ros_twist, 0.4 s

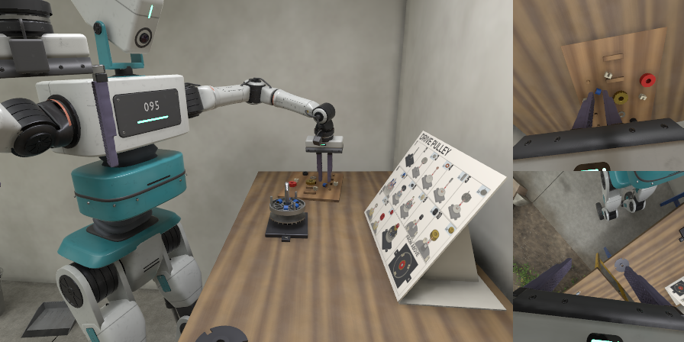R 320 -339 1160, -1 1 -100, 44 90 1, 128. L 404 570 870, -4 22 -97, -98 -19 0, 21. Camera 765 -570 1273, -48 83 -30, 87 49 -5

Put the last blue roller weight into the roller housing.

right_twist: {linear: {x: 0.000, y: 0.000, z: 0.000}, angular: {x: 0.00, y: 0.00, z: 0.00}}
right_gripper: {position: 0.128}
left_twist: {linear: {x: 0.001, y: 0.002, z: -0.003}, angular: {x: -0.46, y: 0.03, z: -1.08}}
left_gripper: {position: 0.021}
